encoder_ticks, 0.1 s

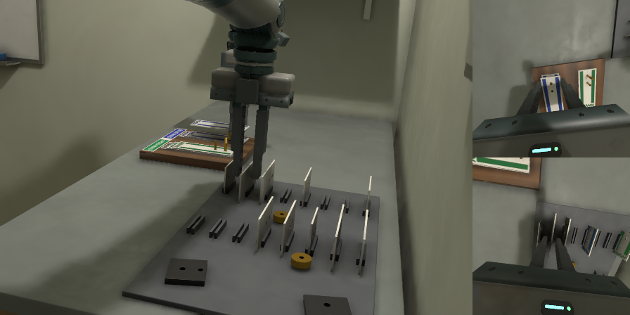R joints 95 52 -108 102 -90 76 -5, 603 -333 55, 0 0 -100, 82 -58 0, 22. L joints 91 2 -102 65 -84 79 -152, 688 -53 61, 0 1 -100, -56 -83 0, 50. Torso joints 787. Base. Camera 292 -1109 338, 33 89 -30, 94 -33 6
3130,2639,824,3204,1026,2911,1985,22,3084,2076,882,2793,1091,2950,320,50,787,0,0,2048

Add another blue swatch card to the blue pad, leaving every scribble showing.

3124,2639,824,3203,1022,2906,1986,22,3071,2074,877,2788,1083,2940,319,44,787,0,0,2048
